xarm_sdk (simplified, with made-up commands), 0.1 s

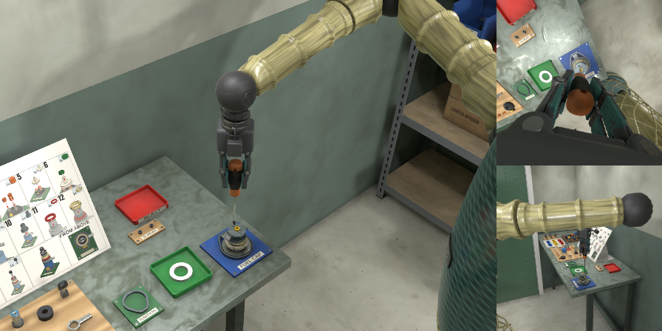R 639 -291 246, -2 1 -100, -98 -18 2, 30. Camera 411 780 1201, 14 -75 -64, -98 -22 4
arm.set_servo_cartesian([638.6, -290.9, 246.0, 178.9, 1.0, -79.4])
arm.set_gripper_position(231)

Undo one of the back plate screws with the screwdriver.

arm.set_servo_cartesian([638.5, -291.4, 241.4, 178.9, 1.0, -83.2])
arm.set_gripper_position(163)
